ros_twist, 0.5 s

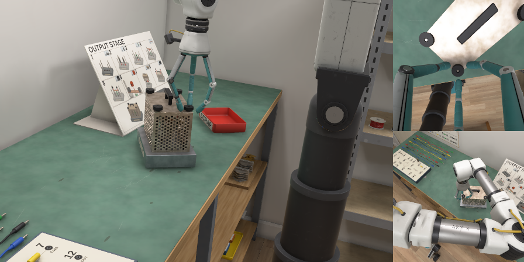R 373 -227 174, 0 0 -100, -66 -75 0, 39, tips 0 -25 199, 22 13 200, -23 13 200. Base. Camera 8 906 560, 27 -89 -36, -94 -32 9

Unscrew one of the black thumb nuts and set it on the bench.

twist: {linear: {x: -0.001, y: 0.001, z: 0.002}, angular: {x: 0.00, y: 0.00, z: -2.02}}
gripper: {position: 0.038}
thumb: {thumb_x: 0.000, thumb_y: 0.000, thumb_z: 0.000}
index: {index_x: 0.000, index_y: 0.000, index_z: 0.000}
middle: {middle_x: 0.000, middle_y: 0.000, middle_z: 0.000}
cmd_vel: {linear: {x: 0.000, y: 0.000}, angular: {z: 0.000}}
